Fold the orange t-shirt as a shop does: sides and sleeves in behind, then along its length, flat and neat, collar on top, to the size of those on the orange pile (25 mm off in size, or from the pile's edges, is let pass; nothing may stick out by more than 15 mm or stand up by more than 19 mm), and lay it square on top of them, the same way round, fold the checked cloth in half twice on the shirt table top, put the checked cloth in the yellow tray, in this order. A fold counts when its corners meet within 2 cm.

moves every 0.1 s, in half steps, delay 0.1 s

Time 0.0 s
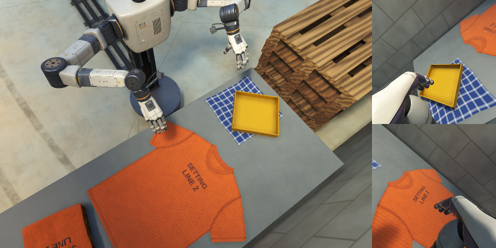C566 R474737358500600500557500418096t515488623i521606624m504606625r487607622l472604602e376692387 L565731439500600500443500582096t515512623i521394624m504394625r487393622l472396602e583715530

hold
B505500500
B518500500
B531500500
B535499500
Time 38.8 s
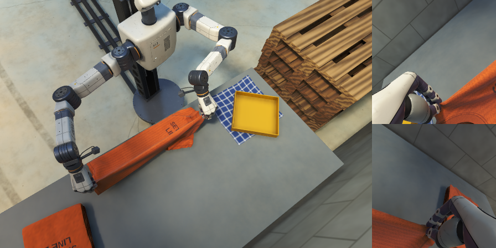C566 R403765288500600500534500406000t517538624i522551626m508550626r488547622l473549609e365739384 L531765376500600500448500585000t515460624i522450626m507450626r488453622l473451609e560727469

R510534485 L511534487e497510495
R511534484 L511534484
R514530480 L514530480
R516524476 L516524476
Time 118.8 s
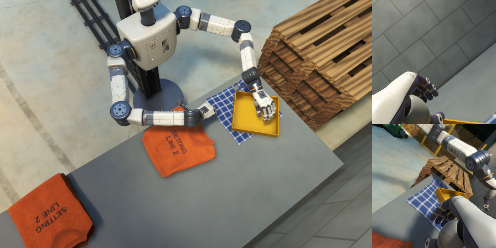C566 R533779387508598517572483568033t515523624i521571626m504571625r488570621l472573609e433741366 L606766376523582448466557575032t515477624i521429625m504429625r488429622l472427609e585745502

L476502470500506500500 B500500513
L477500472499506498500 B500500512
L480500474 B500500511
L482500478500504500500 B500500510
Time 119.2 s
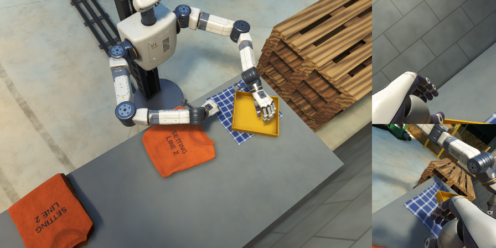C566 R537779391507598517569483571033t515523624i521571626m504571625r488570621l472573609e439741365 L606766376523582448466557575032t515477624i521429625m504429625r488429622l472427609e584746502

L484500481 B500500509
L488500484500504500500 B500500507
L489500486 B500500506
L490500487 B500500504
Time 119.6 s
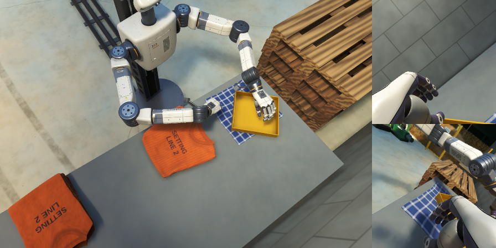C566 R540779393507598517567483572033t515523624i521571626m504571625r488570621l472573609e442741365 L606766376524582448466557575032t515477624i521429625m504429625r488429622l472427609e583746502

L493500492 B500500503
L495500496500502500500
hold
hold
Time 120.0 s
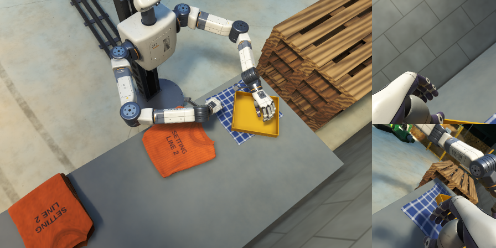C566 R541779394506598518566483573033t515523624i521571626m504571625r488570621l472573609e444741365 L606766375524582448466557575032t515477624i521429625m504429625r488429622l472427609e582746502

hold
R500500496500504500500 L500500500
R499500491500510500500
R501500486499518503500
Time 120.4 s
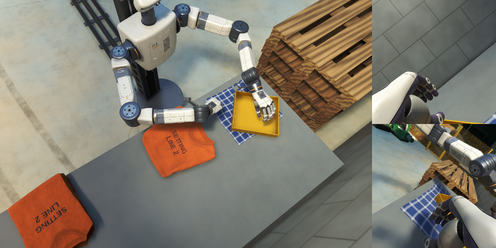C566 R541779394507598517567483572033t515523624i521571626m504571625r488570621l472573609e443741365 L606766375523582448467557575032t515477624i521429625m504429625r488429622l472427609e582746502

R500500481499524503500
R500502477498530504500
R501502474498534504500
R502502471498536504500
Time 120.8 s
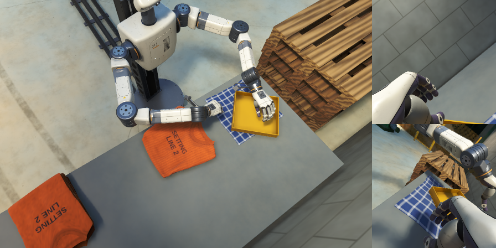C566 R541779390507599515580485559033t515523624i521571626m504571625r488570621l472573609e440739364 L606766375523582448467557575032t515477624i521429625m504429625r488429622l472427609e582746502

R500502472499538503500e475472496
R499502470500538504500e477474497
R501502469499538505500e486474499
R501502469498538504500e488474500
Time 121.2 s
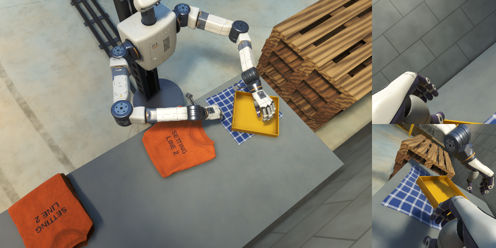C566 R542779384508599513593488536033t515523624i521571626m504571625r488570621l472573609e435735363 L606766375523582448467557575032t515477624i521429625m504429625r488429622l472427609e582746502

R501502469498538504500
R501500469498538504500
R502502471498536504500
R502502471498538504500
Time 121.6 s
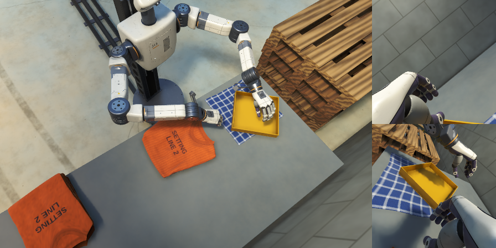C566 R542780377508599509599491510033t515523624i521571626m504571625r488570621l472573609e433730363 L606766375523582448467557575032t515477624i521429625m504429625r488429622l472427609e582746502

R502502471499538505500
R502502471499538505500e504466507
R502502471498538504500
R502500471498538504500
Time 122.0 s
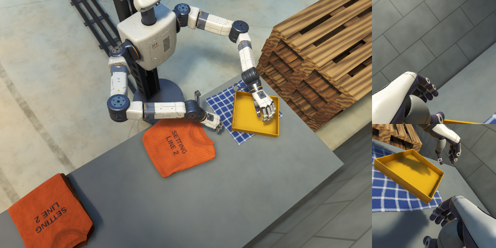C566 R542780371507600506598494484033t515523624i521571626m504571625r488570621l472573609e433724364 L606766375523582448467557575032t515477624i521429625m504429625r488429622l472427609e582746502

R501502469499538505500
R501502469499538505500
R501502469498538504500
R503502470498536504500
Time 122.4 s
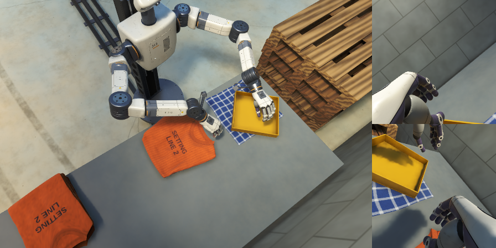C566 R542781365505600503591497458033t515523624i521571626m504571625r488570621l472573609e435720366 L606766375523582448467557575032t515477624i521429625m504429625r488429622l472427609e582746502

R503502470499536505500e524484509
R502504471499538505500e527484510
R501506469498538504500e527488510
R500510472498538504500
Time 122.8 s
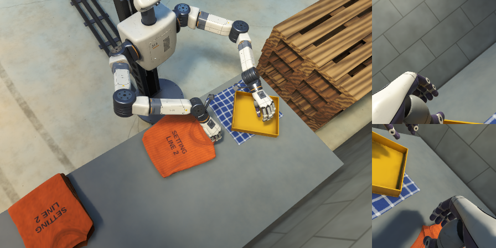C566 R543781359502600502577499436033t515523624i521571626m504571625r488570621l472573609e440717367 L606766375523582448467557575032t515477624i521429625m504429625r488429622l472427609e582746501

R500516472498538504500
R500528472499536503500
R499542475499534503500
R496552481498524501500
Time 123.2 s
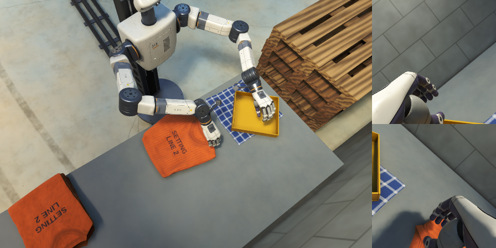C566 R542786353500600500557500418033t515523624i521571626m504571625r488570621l472573609e446718369 L606766375523582448467557575032t515477624i521429625m504429625r488429622l472427609e582746501

R498554492500514500500e519520500
R500544496500506500500
R500530500
R500516500
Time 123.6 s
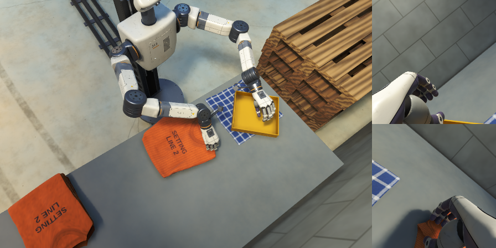C566 R542795351500600500549500413033t515523624i521571626m504571625r488570621l472573609e450722369 L606766375523582448467557575032t515477624i521429625m504429625r488429622l472427609e582745501

hold
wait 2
R501504502
R503508501
R504510502
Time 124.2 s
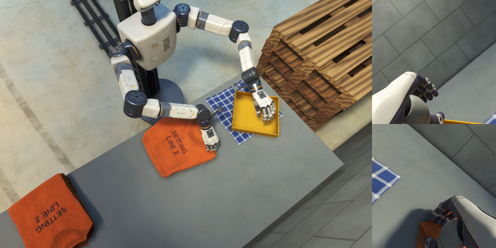C566 R542797351500600500549500413033t515523624i521571626m504571625r488570621l472573609e450723369 L606766375523582448467557575032t515477624i521429625m504429625r488429622l472427609e582746502

R504510502
hold
hold
Rm500500501
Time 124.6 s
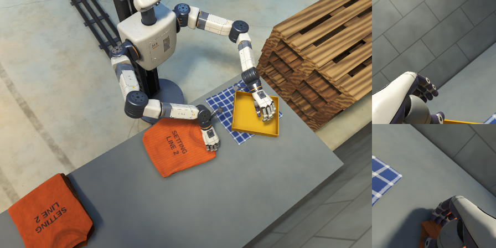C566 R543799351500600500549500413032t515523624i521571626m504571625r488570621l472573609e451724369 L606766375523582448467557575032t515477624i521429625m504429625r488429622l472427609e582746502

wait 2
R500502500
R500504500
R500506500
R500506500
R500506500
hold
R500508500m499500500
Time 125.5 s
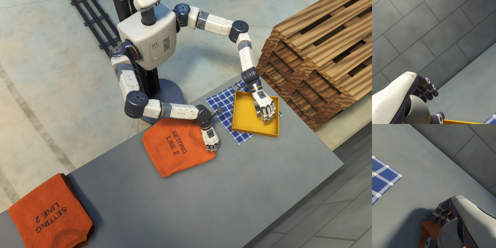C566 R543799351500600499549499413032t515523624i521571626m504570625r488570621l472573609e451724369 L606765375523582448467557575032t515477624i521429625m504429625r488429622l472427609e582746502

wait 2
Rm500501501
hold
Rt500505500i500494500m500496501r500496500l500495500
hold
Ri500493499m500496500r500496500l500495500
Rt500504500i500493499m501495500r500496500l500495500
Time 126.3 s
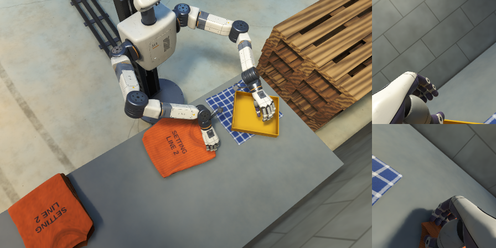C566 R543799351500600499549499413025t515526624i521567626m503567625r488568621l472570609e451724369 L606765375523582448467557575032t515477624i521429625m504429625r488429622l472427609e582746502

R498508501t500504500r500496500l500495500
Rm500496501r500496500l500495500
Rt500504500i500496500m500497501r500496500l500495500
Rt500504500m500497501r500496500l500495500
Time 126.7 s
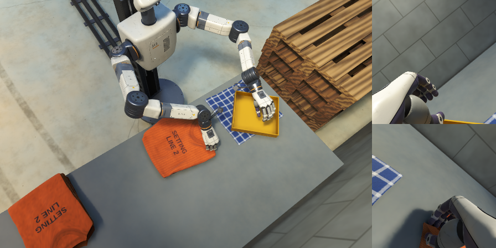C566 R543799351500600499549499413015t515530624i521560625m504562624r488563621l472564609e451724369 L606766375523582448467557575032t515477624i521429625m504429625r488429622l472427609e582746502

Rt500505500i500496501m500496501r500496500l500495500
Rt500505500i500496500m500496501r500496500l500495500
Rt500506500i500495500m500496501r500496500l500495500
R499510503t500507499i500493499m500501500r500496500l501495500
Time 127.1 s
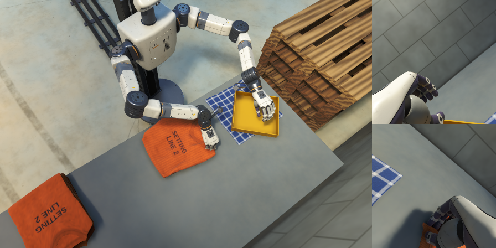C566 R543799351500600499549499413010t515532625i521557626m504558625r488559621l472558609e451724369 L606765375523582448467557575032t515477624i521429625m504429625r488429622l472427609e582746502

Rt500509499r500496500l501495500
Rt499504499i500493499r500496500l500495500
Ri500494499r500495500l500496500
R500508500t499507498i500497499m500500501r500495500l500499500
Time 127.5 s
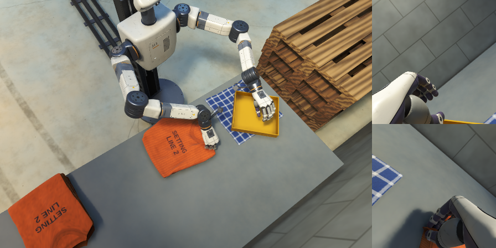C566 R543799351500600499549499413005t516535626i521552626m504558624r488554622l472552609e451724369 L606765375523582448467557575032t515477624i521429625m504429625r488429622l472427609e582746502

R500506500t501516495i499494497m500498500
R497498499t502528490i499489495m500495499
R494490497t504539482i498483492m500492497
R490478494t504540481i498482491r500498500
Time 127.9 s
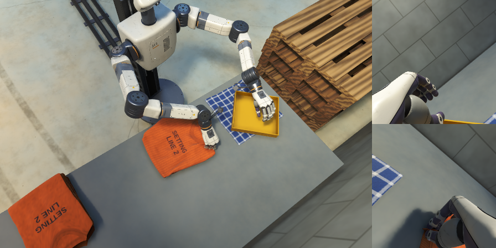C566 R543799351500600500549500413002t516535625i521549625m504556624r488550622l472550609e451724369 L606766375523582448467557575032t515477624i521429625m504429625r488429622l472427609e582746502

R485468490502500499500t504540480i497481491m501492497r500498500l500499500
R477462485
R471460482i497478490r500498500
R468458482l500499500
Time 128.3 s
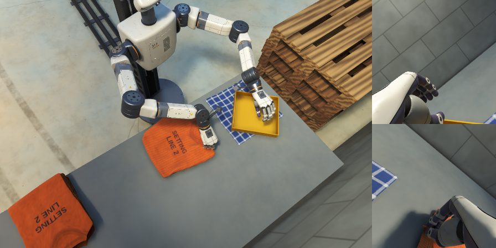C566 R540793350500600500549500413000t517538625i522552626m504555624r488548622l472550609e446722368 L606766375523582448467557575032t515477624i521429625m504429625r488429622l472427609e582746502

R468458482
R468460482501500502500t504539480e467478499
R468460482m500492497e465476500
R468460482
